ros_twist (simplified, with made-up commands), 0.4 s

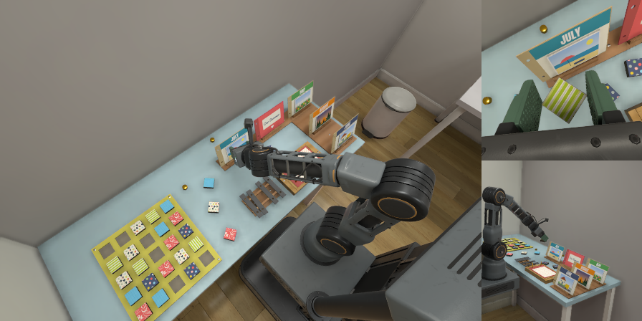R 466 33 172, 67 -24 -70, -34 -94 0, 53. Base. Camera 143 387 920, 34 -37 -86, -68 -73 5

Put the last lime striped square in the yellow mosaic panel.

twist: {linear: {x: -0.088, y: 0.230, z: 0.001}, angular: {x: 0.01, y: 0.00, z: 0.57}}
gripper: {position: 0.049}
cmd_vel: {linear: {x: 0.000, y: 0.000}, angular: {z: 0.000}}
